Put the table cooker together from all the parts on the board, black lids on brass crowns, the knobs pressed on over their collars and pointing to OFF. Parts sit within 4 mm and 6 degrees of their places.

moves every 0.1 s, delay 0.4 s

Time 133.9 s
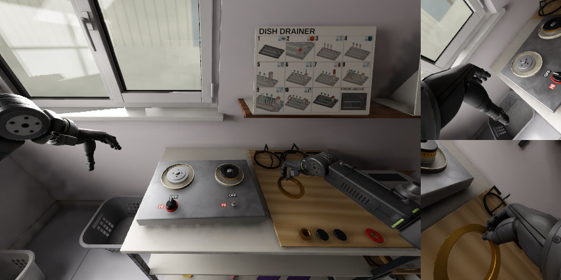C534 R586623361499600502492498600004t514530605i520547605m505547604r492534548l482534544e610577264 L417571335500600500475500403081t513510603i518411604m503410605r489410602l476412586e371559257

hold
hold
R501498499
hold
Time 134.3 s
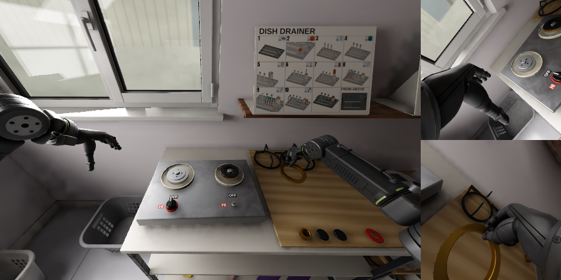C534 R593614372500600501511499599004t514530605i520547605m505547604r492534547l482535543e603572273 L417571335500600500475500403081t513510603i518411604m503410605r489410602l476412586e372559257

hold
B499500506
B497500516
B495501529
B493501540
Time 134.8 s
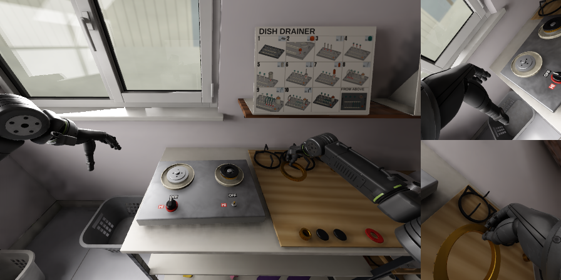C534 R593613372500600502511498599004t514530605i520547605m505547604r492535547l482535543e603572274 L417571335500600500475500403081t513510603i518411604m503410605r489410602l476412586e371559257

B492502551
B490502561
B489502569
B487501574
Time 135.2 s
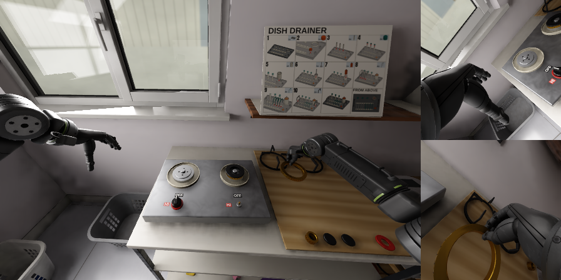C534 R593613372500600502511498599004t514530605i520547605m505547604r492535547l482535543e603572273 L417571335500600500475500403081t513510603i518411604m503410605r489410602l476412586e371559257

Rt508551453i494473483m498476483r499501500 B487501578
B486502581
B486502583
B486502581
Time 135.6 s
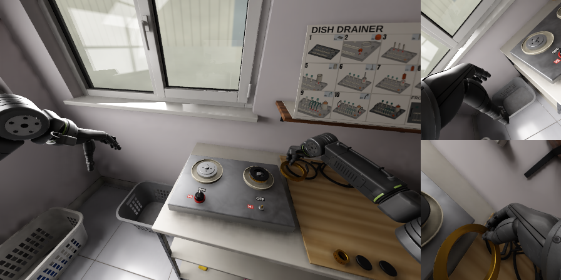C534 R593613372500600502511498599004t514530605i520547605m505547604r492535547l482535543e603572273 L417571335500600500475500403081t513510603i518411604m503410605r489410602l476412586e372559257

B487501578
B488501573
B489501566
B491502558
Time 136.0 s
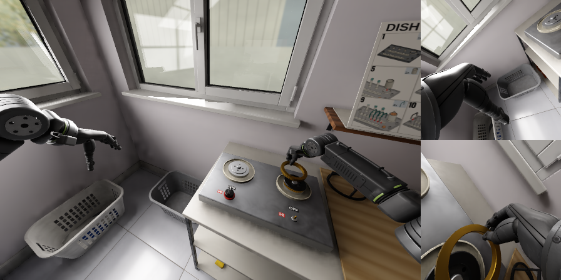C534 R593613372501600502511498599004t513530605i520547605m505547605r491536547l482535543e603572273 L417571335500600500475500403081t513510603i518411604m503410605r489410602l476412586e372559257

B492502548
B494501537
B496500525
R502499498500500501500 B498500514
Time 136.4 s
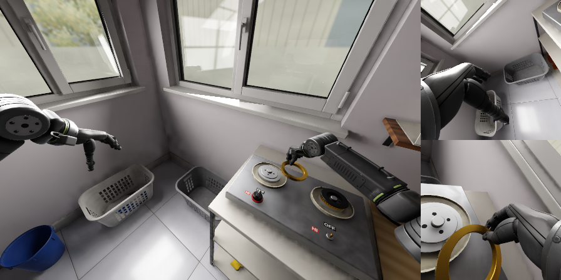C534 R593613372501600502511498599004t513530605i520547605m505547605r491536547l482535543e603572274 L417571335500600500475500403081t513510603i518411604m503410605r489410602l476412586e372559257

hold
R501499499
hold
hold
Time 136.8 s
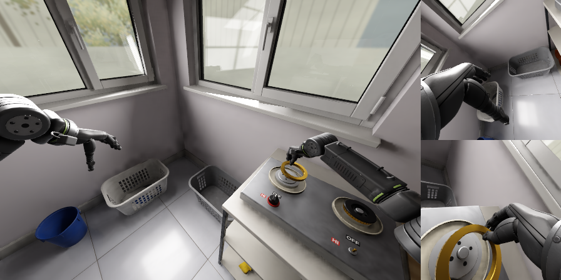C534 R594613372501600502511498599004t513530605i520547605m505547605r491536547l482535543e604572273 L417571335500600500475500403081t513510603i518411604m503410605r489410602l476412586e372559258

R499500498
R497509500498500499500
R495519501497500498500
R494524502496500497500
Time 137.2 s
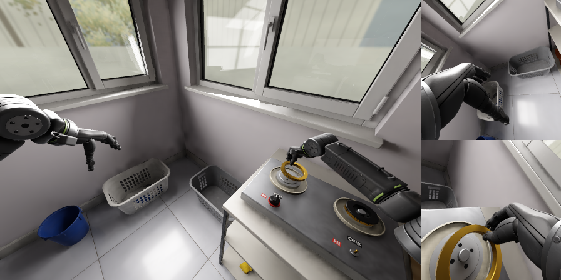C534 R593613372500600502511498599004t512530605i520546605m505547605r491536547l482535543e603572273 L417571335500600500475500403081t513510603i518411604m503410605r489410602l476412586e371559257

R495524501
R497519499498500499500
R499513498
R500506498
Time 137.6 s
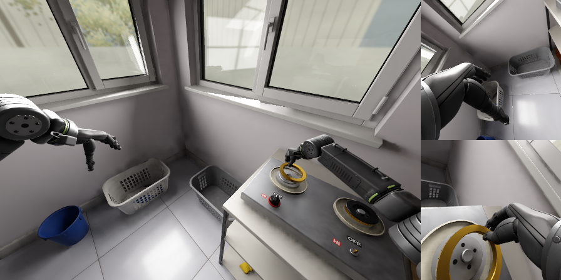C534 R592619373502600499511501599004t512530605i520546605m505547605r491536547l482535543e600574275 L417571335500600500475500403081t513510603i518411604m503410605r489410602l476412586e371559257

R500503499t505545469i495479489m499481489
Rt500518493i499493497m500493497
Rt500499500i500501500m501500500
R501501499t501499500m500501500
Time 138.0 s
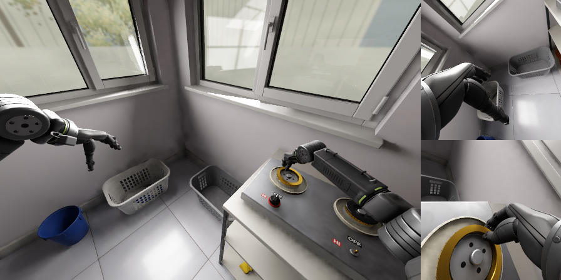C534 R591624373502600498511502599004t512530605i520546605m505547605r491536547l482535543e599576276 L417571335500600500475500403081t513510603i518411604m503410605r489410602l476412586e371559257

Rt501498500i499502500m499501500
Rt501498500i499502500m499502499
Rt501494500i500505500m500505499r500499501l500499501
Rt501490500i500509500m500509500r500498503
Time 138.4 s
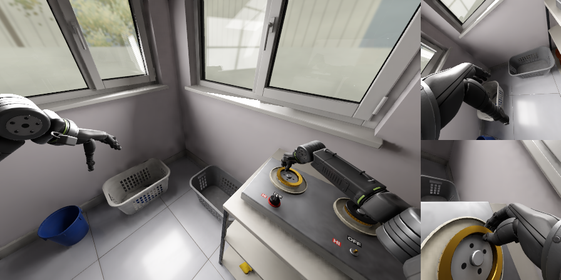C534 R591624373502600498511502599007t512528605i520548605m506549605r491536547l482535543e599576277 L417571335500600500475500403081t513510603i518411604m503410605r489410602l476412586e372559257

Rt501490499i500507500m500507500r500499505l500498504
Ri500503500m500502500r500499504l500499503
Rm500499500l501499505
Rr500500502
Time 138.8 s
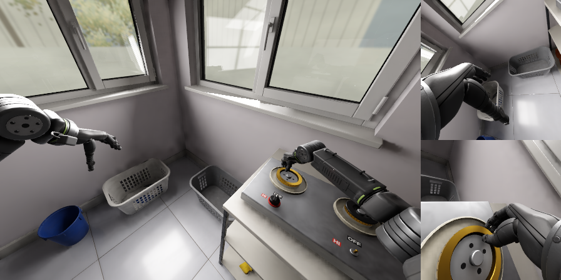C534 R591624373502600497511502599016t512525605i520554605m505554605r491535548l481535543e598576277 L417571335500600500475500403081t513510603i518411604m503410605r489410602l476412586e372559257

hold
Rt500499500r500500502
Rt500500501r500500502l500500501
R501499498t500501501
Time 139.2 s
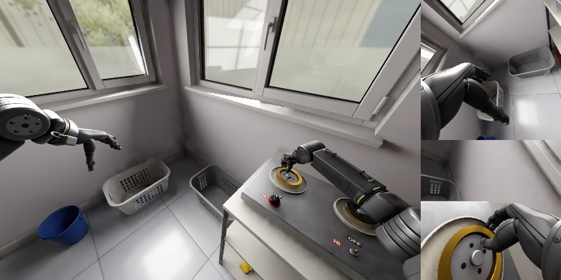C534 R591624373503600497511502599025t513519604i520557605m505557605r491534552l482533548e598576277 L417571335500600500475500403081t513510603i518411604m503410605r489410602l476412586e372559257

hold
Rt499501501r500500501
Rt499501500
Rt499502500
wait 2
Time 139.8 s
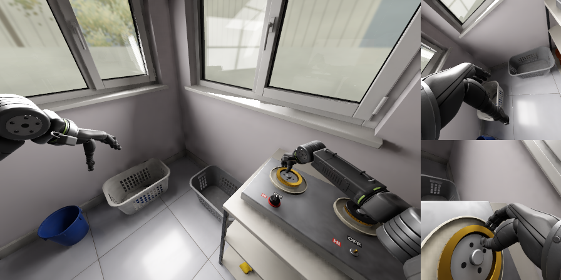C534 R592624373503600497511502599024t513520604i520557605m505556605r491534555l482533550e599576276 L417571335500600500475500403081t513510603i518411604m503410605r489410602l476412586e372559257

R505492496501501500500t500502500
R511484491501503500500
R525483480503506501500t500501500
R536488470503510501500t500497500i500503500m500503500
R539494468504510502500t500491500i500508500m500509500
R532496474503509502500t500488500i500511500m500512500
R519498484i500509500
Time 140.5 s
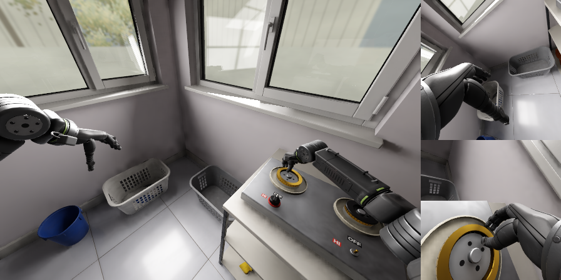C534 R594621371503600498513502599021t513523605i520557605m505556605r491534556l482533550e602575273 L417571335500600500475500403081t513510603i518411604m503410605r489410602l476412586e372559257

hold
hold
R500499499
hold
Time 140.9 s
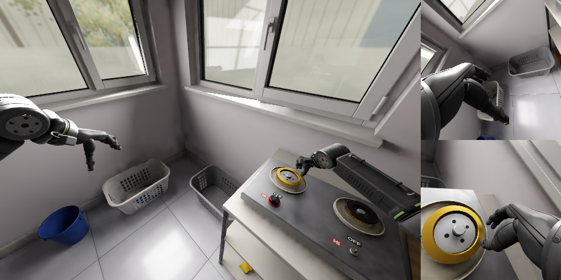C534 R604619363501600502523498597036t512515605i520564605m505564605r491534556l482533550e610575265 L417571335500600500475500403081t513510603i518411604m503410605r489410602l476412586e371559257

hold
B500495497
B499488492
B498478487
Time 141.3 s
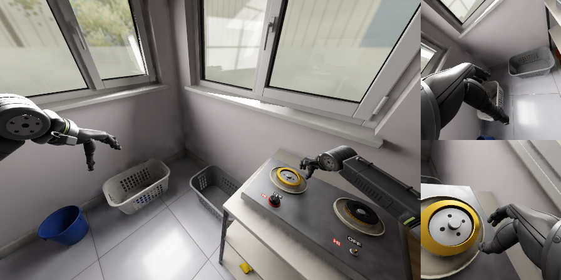C534 R606619361501600502525498597046t512510605i520569605m505569605r491534556l482533550e611575263 L417571335500600500475500403081t513510603i518411604m503410605r489410602l476412586e372559257

B497469481
B496460475
B495453470
B494446467
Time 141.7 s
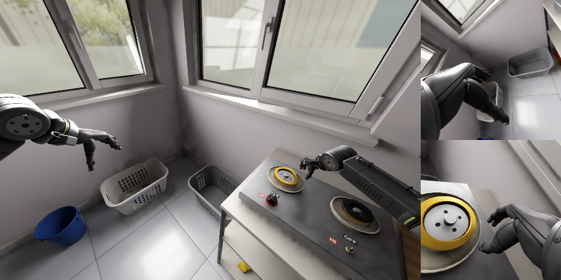C534 R607619361501600502525498597046t512510605i520569605m505569605r491534556l482533550e613575262 L418572335500600500475500403081t513510603i518411604m503410605r489410602l476412586e373559257

B493440463
B493435459
B492432457
B492429456
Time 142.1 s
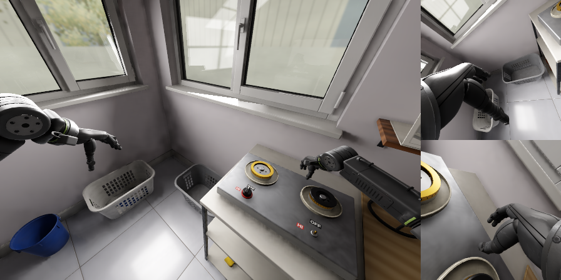C534 R607619361501600502525498597046t512510605i520569605m505569605r491534556l482533550e612575262 L417571335500600500475500403081t513510603i518411604m503410605r489410602l476412586e372559257

B491428455
B491427454
B491428454
B492430456
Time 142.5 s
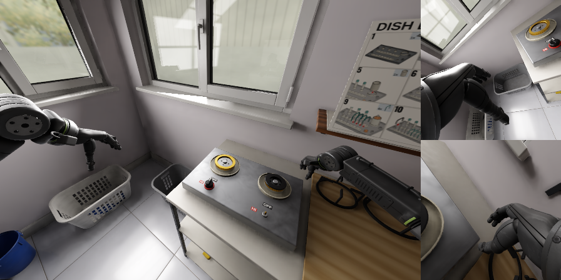C534 R606619361500600502525498597046t512510605i520569605m505569605r491534556l482533550e607575265 L417571335500600500475500403081t513510603i518411604m503410605r489410602l476412586e367559256

R500499499 B493434458
Re500496502 B493439461
B494444465
B494450469
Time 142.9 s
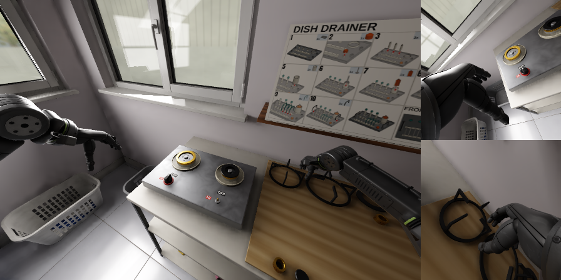C534 R606619361500600502525498597046t512510605i520569605m505569605r491534556l482533550e607575265 L417571335500600500475500403081t513510603i518411604m503410605r489410602l476412586e367559256

B496457473
B497466478
B498475484
B498484490
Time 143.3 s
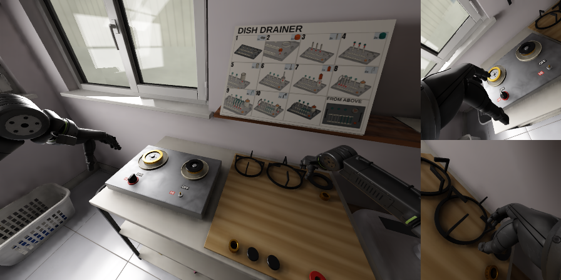C534 R606619361500600502525498597046t512510605i520569605m505569605r491534556l482533550e611574263 L417571335500600500475500403081t513510603i518411604m503410605r489410602l476412586e371559257

B499492496
hold
hold
hold
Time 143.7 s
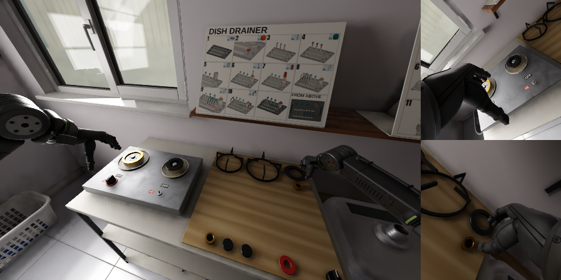C534 R606619361500600502525498597046t512510605i520569605m505569605r491534556l482533550e610574263 L417571335500600500475500403081t513510603i518411604m503410605r489410602l476412586e370559257

hold
hold
hold
hold
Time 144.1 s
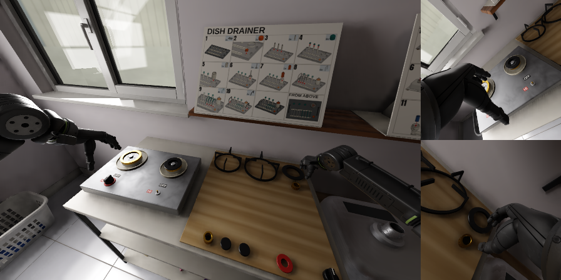C534 R606619361501600502525498597046t512510605i520569605m505569605r491534556l482533550e612574263 L417571335500600500475500403081t513510603i518411604m503410605r489410602l476412586e372559257

hold
R499509499
R497520498
R495534498
R494541498
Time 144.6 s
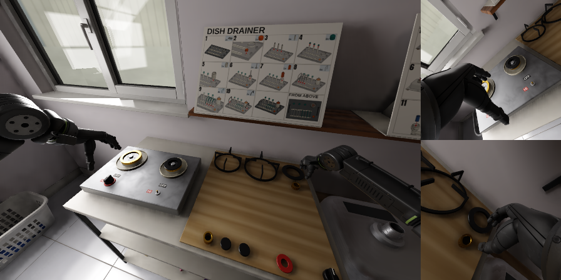C534 R606619361501600502525498597046t512510605i520569605m505569605r491534556l482533550e612574263 L417571335500600500475500403081t513510603i518411604m503410605r489410602l476412586e372559257

R495542498
R496536498
R498527498
R499519499
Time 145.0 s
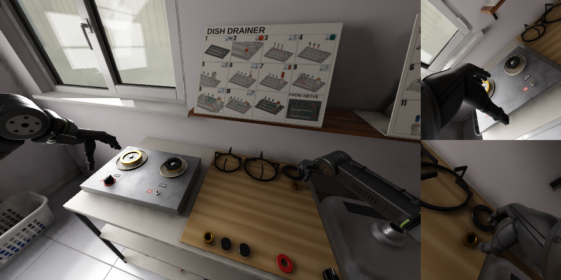C534 R605628361500600502525498597046t512510605i520569605m505569605r491534556l482533550e610578263 L417571335500600500475500403081t513510603i518411604m503410605r489410602l476412586e371559257

R500510499500500500500
R500504499
hold
Rt500504500i500497500m500498500
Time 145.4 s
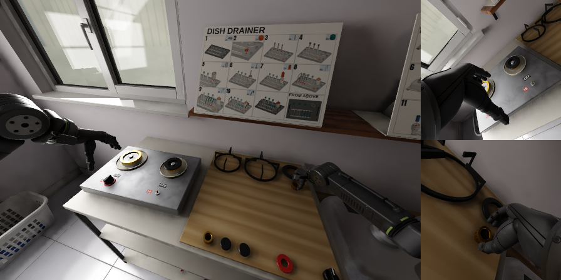C534 R604639361500600502525498597046t512510605i520569605m505569605r491534556l482533550e608583263 L417571335500600500475500403081t513510603i518411604m503410605r489410602l476412586e371559257

Rt500506500i500495500m500495500
Rt500506500i500495500
Rt500505500i500495500m500495500
Rt500504500i500495500m500496500
Rt500499500i500495500m500496500
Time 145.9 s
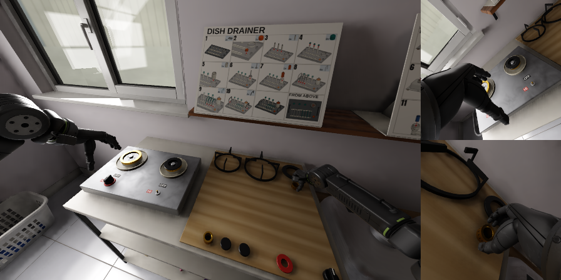C534 R604640361500600502525498597043t513512605i520567605m505568605r491534556l482533550e607583264 L417571335500600500475500403081t513510603i518411604m503410605r489410602l476412586e371559257

Rt500499500i500495500m500496500
Ri500501500m500496500
Rm500496500
Rt500503500i500498500m501500500
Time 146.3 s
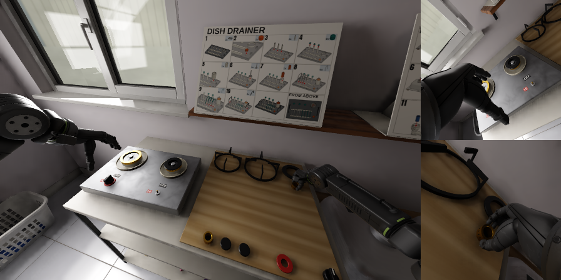C534 R604640361500600502525498597032t513517605i520561605m505562605r491534556l482533550e607583264 L417571335500600500475500403081t513510603i518411604m503410605r489410602l476412586e371559257

Rt501508498i500495499m500498499r500500499
Rt501510498i499494499r500500497l501500498
Rt501508499m500497499
Rt500508499m500496499
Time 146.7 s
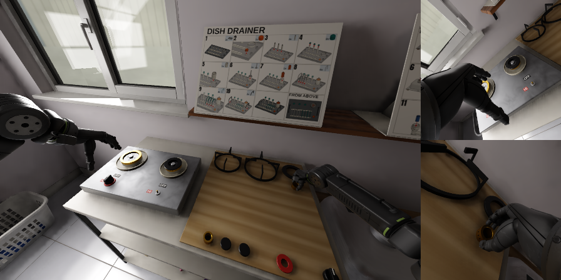C534 R604640361500600502525498597032t512515605i520561605m505559605r491534556l482533550e607583264 L417571335500600500475500403081t513510603i518411604m503410605r489410602l476412586e371559257

Rt500509499i500495499r500500498l500500498
Rt500510498r500500498
Ri500494499m500496499r500500498l500500498
Rt501510498i499494499r500500498l501501498
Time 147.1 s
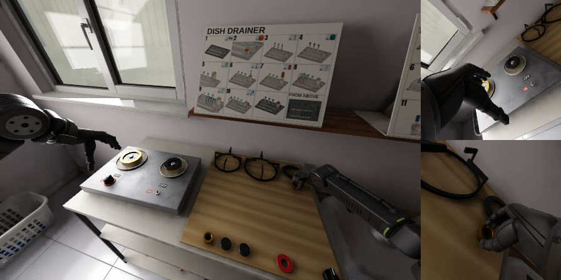C534 R604640361500600502525498597029t513517604i520559605m505559605r491534553l482533548e607583264 L417571335500600500475500403081t513510603i518411604m503410605r489410602l476412586e371559257

R500498499m500495498r500500498
R500491499t501511498r500500498l500501498
R500481499r500501498
R500468499l500500498
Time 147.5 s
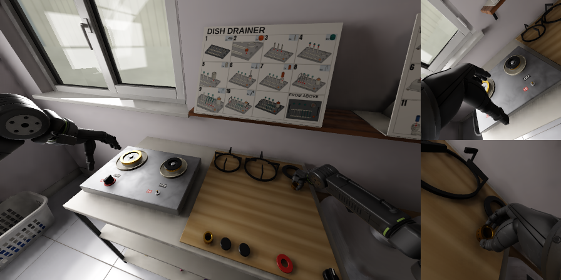C534 R604640361500600502525498597029t512517604i520559605m505559605r492534551l482533546e607583264 L417571335500600500475500403081t513510603i518411604m503410605r489410602l476412586e371559257

R501459499r500501499l500501499e508481499
R501452499t501513497i499493498m500494498r500501499
R500452499
R500458499r500501499
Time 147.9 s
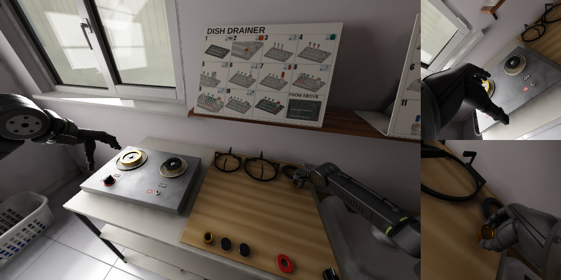C534 R604635361500600502525498597029t512517604i520559605m505559605r492534548l482534544e609581263 L417571335500600500475500403081t513510603i518411604m503410605r489410602l476412586e371559257

R500468499t502513497
R500481498
hold
hold
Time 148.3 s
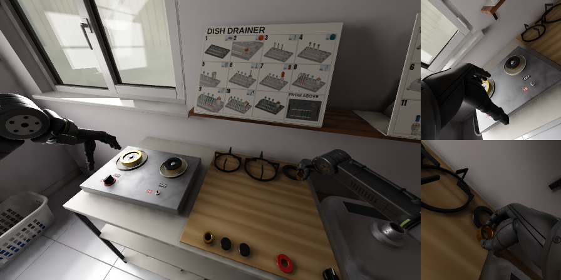C534 R604621361500600502525498597028t512517604i520558605m505558605r492535547l482535543e611576263 L417571335500600500475500403081t513510603i518411604m503410605r489410602l476412586e371559257

hold
hold
B499501506
B498503516
